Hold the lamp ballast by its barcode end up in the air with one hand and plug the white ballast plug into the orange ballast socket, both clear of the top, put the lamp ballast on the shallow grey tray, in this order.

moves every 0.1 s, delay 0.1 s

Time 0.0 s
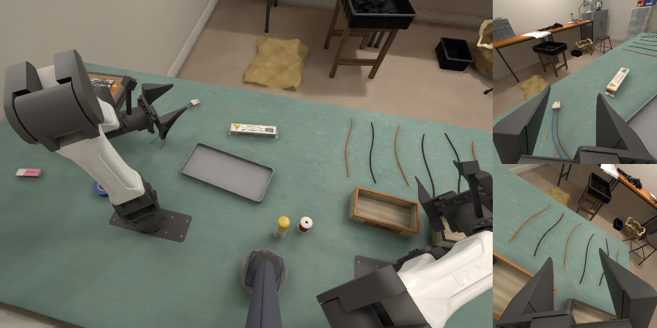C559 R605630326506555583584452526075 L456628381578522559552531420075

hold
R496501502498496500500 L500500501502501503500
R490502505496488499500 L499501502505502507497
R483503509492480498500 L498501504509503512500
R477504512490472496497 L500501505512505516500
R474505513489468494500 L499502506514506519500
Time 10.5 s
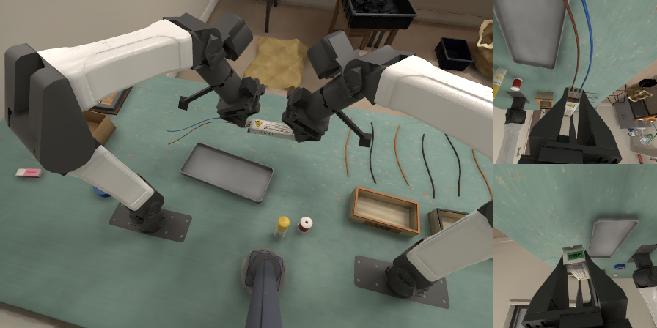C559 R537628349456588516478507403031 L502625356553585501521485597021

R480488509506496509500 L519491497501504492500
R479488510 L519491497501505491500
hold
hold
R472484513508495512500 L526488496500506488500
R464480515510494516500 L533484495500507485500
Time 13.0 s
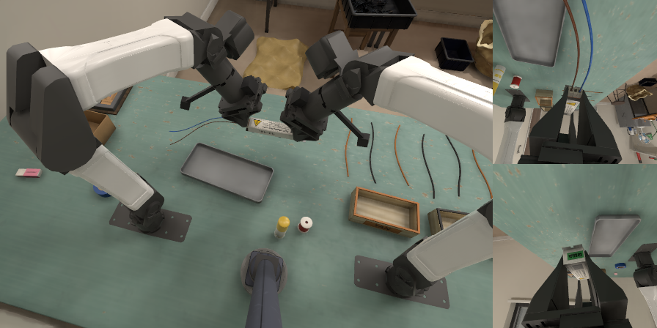C559 R536628349455587517478507403031 L503624356555584501522485597021

R493494501502499502500 L504497498500501499500
R505498495499501497500 L494502500500499503500
R515501491497503493500 L486506501500497507500
R517502489496503493500 L485506501500497508500
R513501489 L488505500
R505498494498501498500 L495502499501499503500
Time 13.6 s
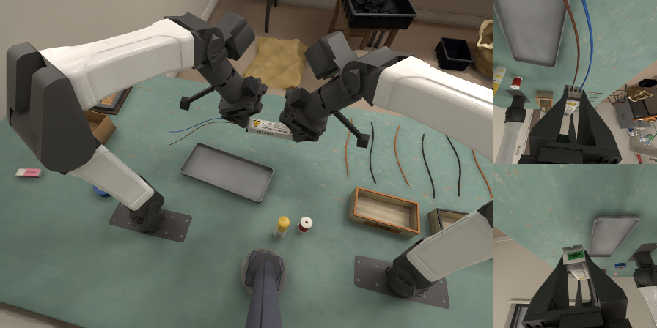C559 R537628349457588518477508403031 L502624356553585501521486597021

R499495500501499502500 L503499499501500499500
R497495501 L503498500501500499500
L502499501501500499500
hold
hold
R498495502 L500500500500500500500
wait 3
L500500500
hold
hold
L500500500
L500500500500500500527
hold
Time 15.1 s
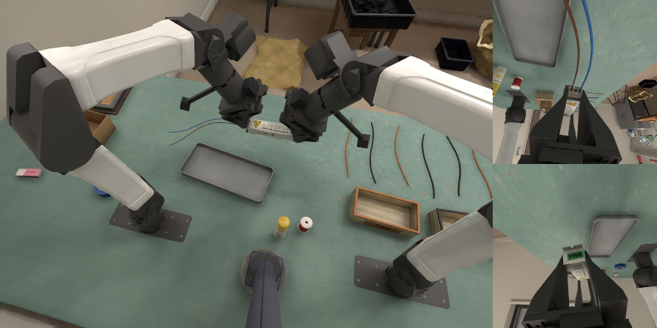C559 R536628348456588517477507403031 L503624355553585501521486597021

hold
hold
L498498501
L493491502501501499500
R496496501501500502500 L485482503501501499507
R488501497500501502500 L473473504
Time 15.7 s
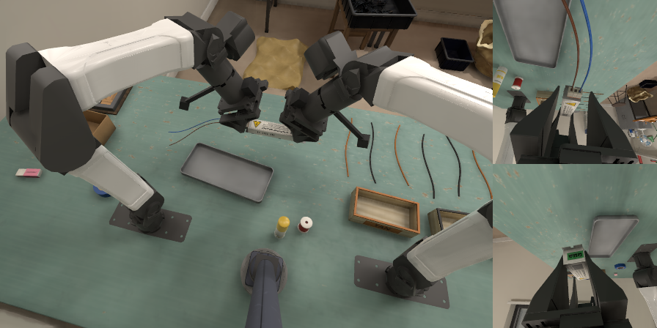C559 R536628348456588517477507403031 L501624355553585501522486597048

R479508492499503502500 L462470505500500499516
R467514485498504502500 L453474504
R460518482497505502500 L450481503500500499506
R457519482497506502500 L455486503
R458519482498506502500 L463487503500500499504
